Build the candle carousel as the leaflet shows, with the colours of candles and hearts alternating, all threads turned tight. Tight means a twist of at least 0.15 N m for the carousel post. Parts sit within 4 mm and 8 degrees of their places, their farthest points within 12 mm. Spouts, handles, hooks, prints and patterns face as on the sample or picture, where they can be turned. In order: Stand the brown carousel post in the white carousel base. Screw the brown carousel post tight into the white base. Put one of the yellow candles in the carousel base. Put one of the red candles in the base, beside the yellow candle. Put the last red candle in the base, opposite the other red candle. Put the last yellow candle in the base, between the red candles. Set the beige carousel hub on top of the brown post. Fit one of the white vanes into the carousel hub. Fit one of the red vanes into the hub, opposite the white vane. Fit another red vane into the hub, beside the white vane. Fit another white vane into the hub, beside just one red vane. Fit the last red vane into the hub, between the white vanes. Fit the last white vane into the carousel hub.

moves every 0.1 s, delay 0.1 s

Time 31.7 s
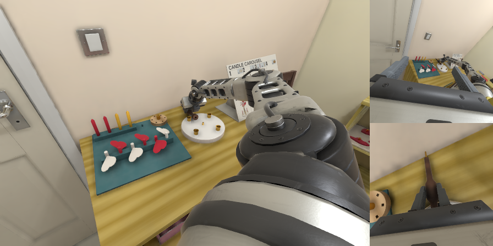C537 R502616431479582554593500536027e549545344 L412497234509517598598480495110e397559175 E442537

R500484499500501500500
R503478494498505500500
R507478487497510499500
R512480477497515498500
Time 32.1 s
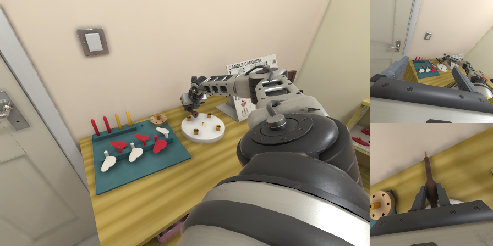C537 R503611430481582554594500533027e551542344 L412497234509517598598480495110e397559175 E442537

R516484468497517498500
R519487463497519498500
R519490461497519498500
R519492461498519498500
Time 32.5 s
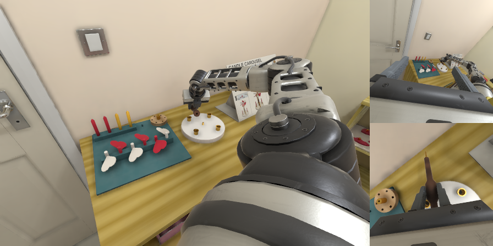C537 R509603418496584553599499510027e561535340 L412497234509517598598480495110e397559175 E442537

R519493461499520498500
R519493460500520498500
R519492460500520497500
R520493460501519497500
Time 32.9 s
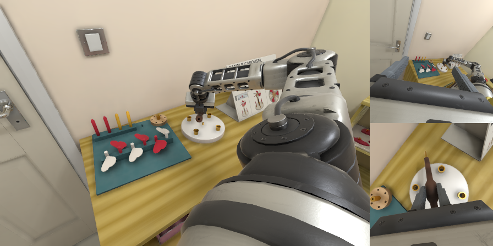C537 R517599402513585552598496482027e568530336 L412497234509517598598480495110e397559175 E442537

R520494460502519497500
R520497460503519497500
R519500460504519497500
R518504461505518497500
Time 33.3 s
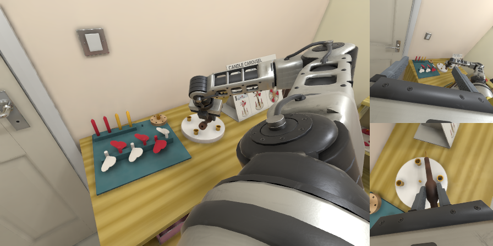C537 R525596385530582549589494455027e572527333 L412497234509517598598480495110e397559175 E442537

R518508463505518497500e500503500
R515513468505516497500e497507503
R512518474505514497500
R510523479505513497500
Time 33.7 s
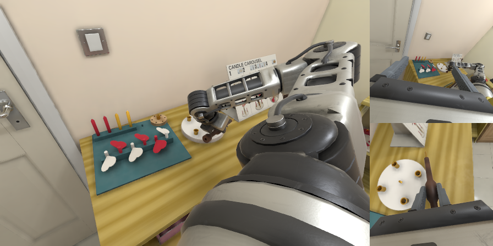C537 R532599370545577546575496434027e572527333 L412497234509517598598480495110e397559175 E442537

R508524484506513497500
R506523490506511497500
R504519495505508498500
R501512498
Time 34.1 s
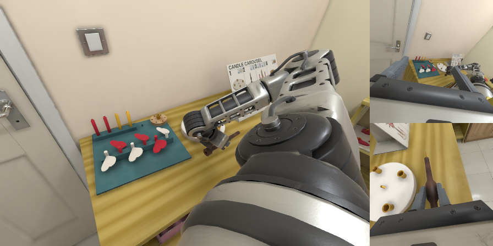C537 R536609363556570543562499421027e567532337 L412497234509517598598480495110e397559175 E442537

R500504499500502500500
hold
hold
R500505500
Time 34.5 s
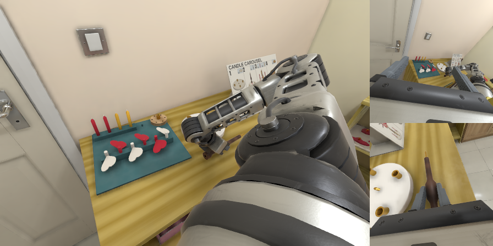C537 R536612362559569542558500419027e565534338 L412497234509517598598480495110e397559175 E442537

R500510499
R500511499
R499510500
R500509500
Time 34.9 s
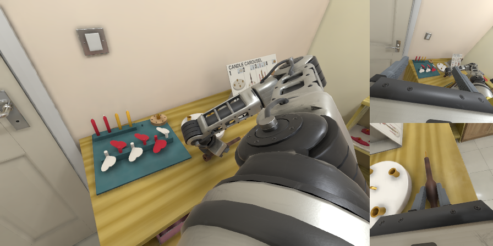C537 R536615362559569542558500419027e563535339 L412497234509517598598480495110e397559175 E442537

R500508500500500500511
R500505500
hold
hold
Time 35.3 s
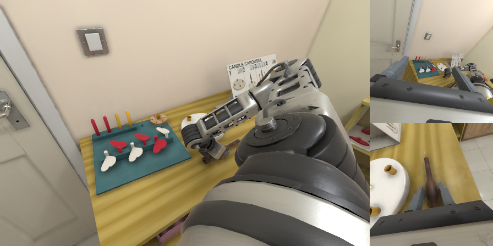C537 R536618362559569542558500419038e562537339 L412497234509517598598480495110e397559175 E442537

R500500500500500501500
R501500501497500504500
R502500501494500509500
R503500502492500513500
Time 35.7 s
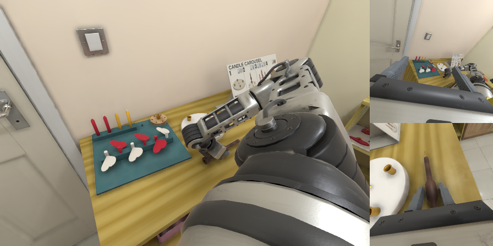C537 R537618362557571541558500419038e563536339 L412497234509517598598480495110e397559175 E442537

R503500502490500515500
R503500503489500515500
R504500503488500515500
R504500503488500516500
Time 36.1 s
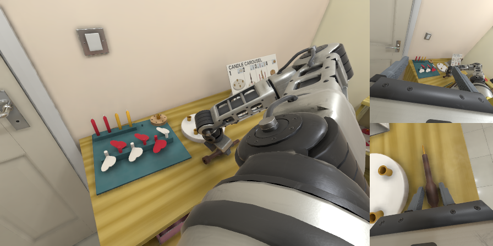C537 R538618363541586530558500419038e571527333 L412497234509517598598480495110e397559175 E442537

R504500502489500516500
R504500502489500516500e515490484
R504500503489500516500e513495486
R503500503489500516500
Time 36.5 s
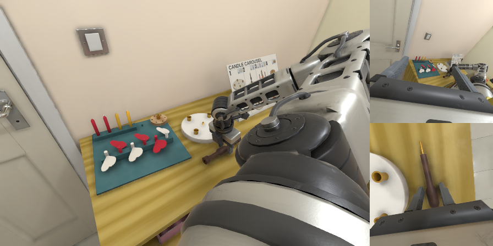C537 R539618364520597514558500419038e578521327 L412497234509517598598480495110e397559175 E442537

R503500503489500515500
R503500502489500515500
R504500502489500516500
R504500502489500516500
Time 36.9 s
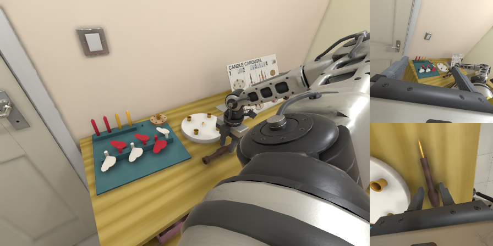C537 R541619365497600498558500419038e581521323 L412497234509517598598480495110e397559175 E442537

R503500502489499516500
R503500502489499516500
R503500503489500516500
R503501502488500516500
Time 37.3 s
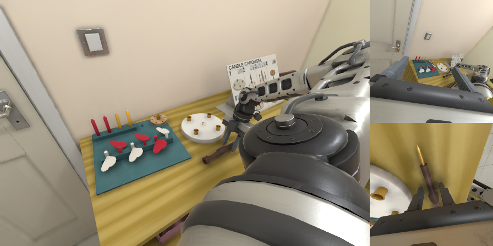C537 R543619366474595482558500419038e582525323 L412497234509517598598480495110e397559175 E442537

R503501502489500515500
R502500502490500513500
R501499502492500511500
R501499502496500507500
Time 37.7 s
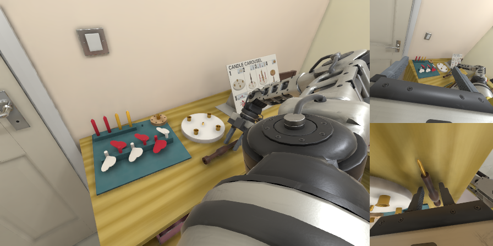C537 R544619367455583467558500419038e578530328 L412497234509517598598480495110e397559175 E442537

R501500500
hold
hold
R500500500500500500471
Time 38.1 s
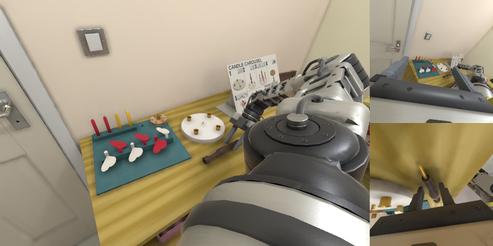C537 R544619368450579465558500419038e576532330 L412497234509517598598480495110e397559175 E442537

hold
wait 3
R500500500500500500494
hold
hold
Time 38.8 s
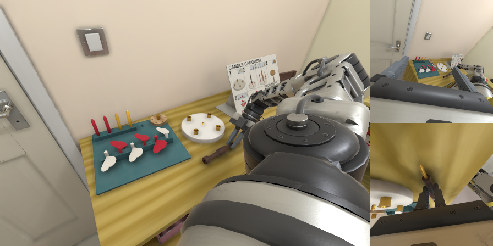C537 R544619368450579465558500419014e576532329 L412497234509517598598480495110e397559175 E442537

R500492500e505500496
R500485501502499500500e510497490
R499482502508497500500e515494485
R498482503513494501500
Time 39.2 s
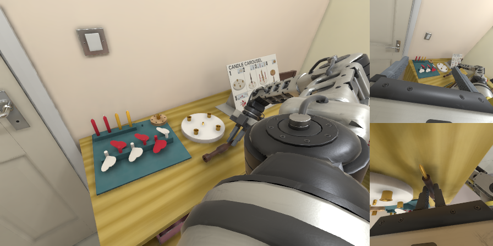C537 R544615368450580466559502419014e578532327 L412497234509517598598480495110e397559175 E442537

R498481505516493501500
R497481507518492500500
R495482508518492500500
R494483509518492500500
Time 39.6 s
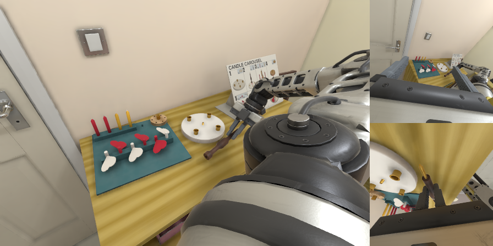C537 R543607370453586481567521429014e585527319 L412497234509517598598480495110e397559175 E442537

R494483509517492499500
R493483510517492498500
R492483511517492498500e507498488
R492483511518492498500
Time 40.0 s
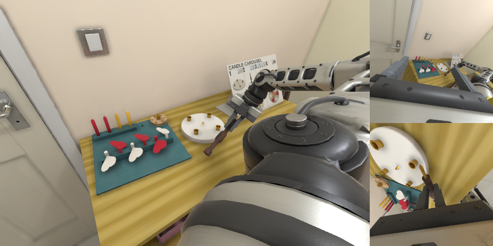C537 R540600374456590498575536445014e589524314 L412497234509517598598480495110e397559175 E442537

R492484511518492497500
R492484511517491496500
R491484512517491496500
R491484512517492496500
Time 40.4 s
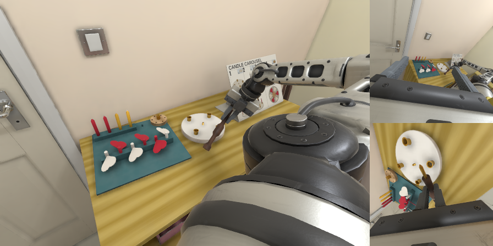C537 R537593379459590517583544466014e591522309 L412497234509517598598480495110e397559175 E442537

R491485512517492495500
R490485512516492494500
R490485513516492494500
R490484513517492494500e499497500
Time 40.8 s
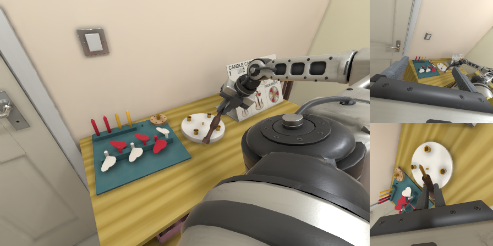C537 R533586384463587534589543487014e591519308 L412497234509517598598480495110e397559175 E442537

R490484512517492493500e499497500
R490485512516493492500e498496502
R490486513516493492500
R490485513516493492500
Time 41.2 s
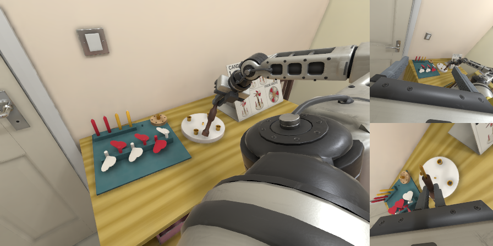C537 R528580390468580550594533507014e591518308 L412497234509517598598480495110e397559175 E442537

R489485513516493491500
R489486513515494491500
R488488514515494491500
R489490514515494490500
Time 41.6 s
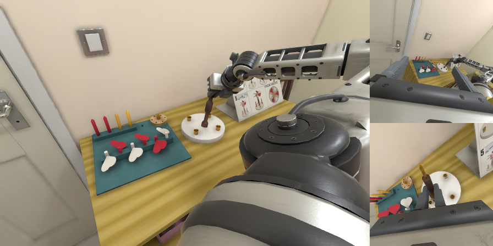C537 R524574395472571565596518522014e589517310 L412497234509517598598480495110e397559175 E442537

R489494512514495491500
R492498510511496492500
R495501506506498496500
hold
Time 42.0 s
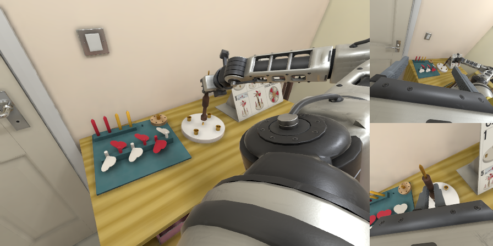C537 R520572400475562575595501531014e587519314 L412497234509517598598480495110e397559175 E442537

hold
R501500500500500499500
hold
R500500500
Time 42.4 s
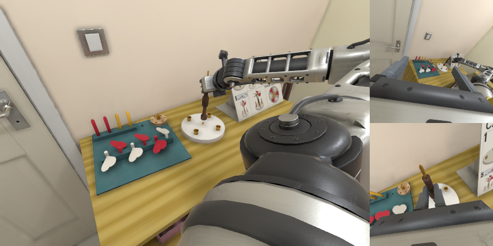C537 R520572400476561575595500531014e587520315 L412497234509517598598480495110e397559175 E442537

hold
R499505500
R499510501
R499511501
R500510501
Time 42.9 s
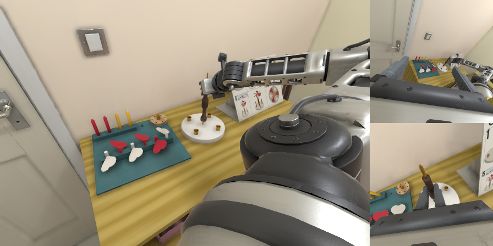C537 R519574401476561575595500531014e587520316 L412497234509517598598480495110e397559175 E442537

R500510500
R500510500
R500509500
R500508500
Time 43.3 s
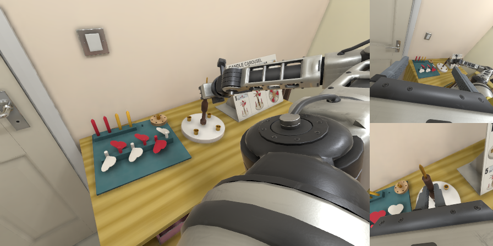C537 R519579401476561575595500531014e586521317 L412497234509517598598480495110e397559175 E442537

hold
hold
hold
R501504500500505500500
R501504500499511500500
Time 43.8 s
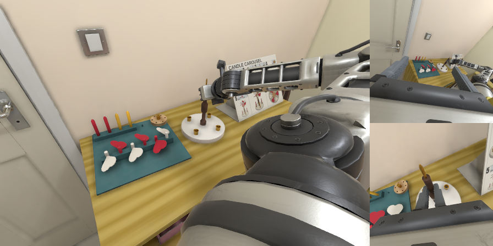C537 R519580401476561576595500531014e586522317 L412497234509517598598480495110e397559175 E442537

R501504500499515500500
R501504500499518500500
R501504500499519500500
R501504500499519500500
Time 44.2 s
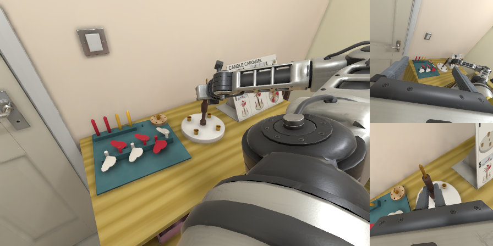C537 R519580401491561579599500512014e583525322 L412497234509517598598480495110e397559175 E442537

R501504500499519500500
R501504500499519500500
R501504500499520500500
R501504500499520501500
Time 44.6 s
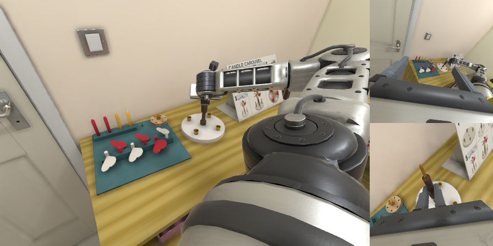C537 R519580401513561579599500484014e576529329 L412497234509517598598480495110e397559175 E442537

R501504500499519501500
R501504500499518501500
R501504499499516501500
R501503499500514501500
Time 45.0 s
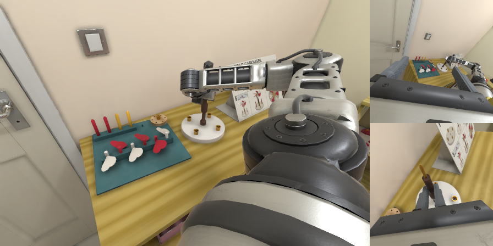C537 R520580401533561572591500458014e567532337 L412497234509517598598480495110e397559175 E442537

hold
R500502500499503501510
hold
hold
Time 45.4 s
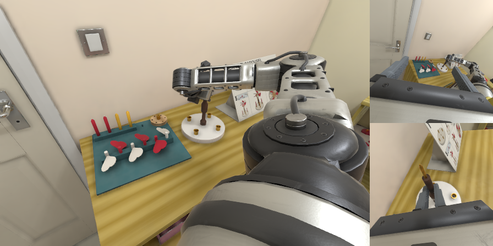C537 R520580401542561567585500447023e563534339 L412497234509517598598480495110e397559175 E442537

hold
hold
hold
R500498499496500503500
R499496498491500506500
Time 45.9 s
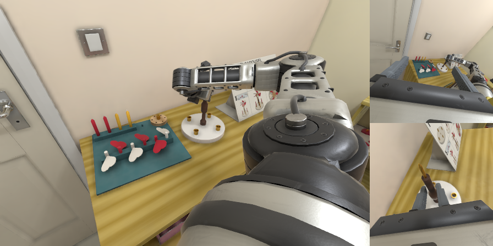C537 R519580401542562567585500447024e563534339 L412497234509517598598480495110e397559175 E442537

R499494498487500508500
R499494498485500509500
R499494499484500510500
R499494500483500511500
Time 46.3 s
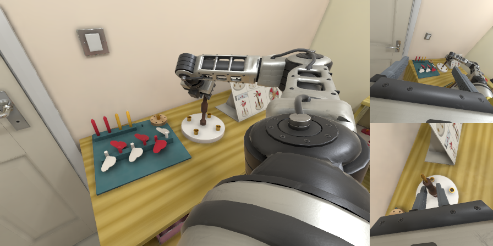C537 R519578400535576555585500447024e565533338 L412497234509517598598480495110e397559175 E442537

R500496500483500511500
R500497500484500510500
R500497501484500510500
R500498501484500511500
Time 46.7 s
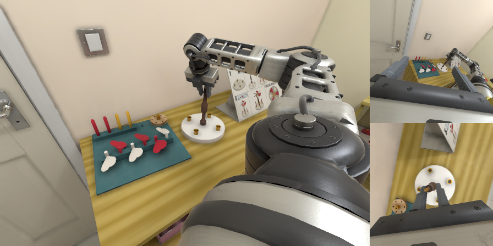C537 R519576400522591534585500447024e565532338 L412497234509517598598480495110e397559175 E442537

R501500501484500511500
R501501501484500510500
R500501501486500508500
R500501501489496506500
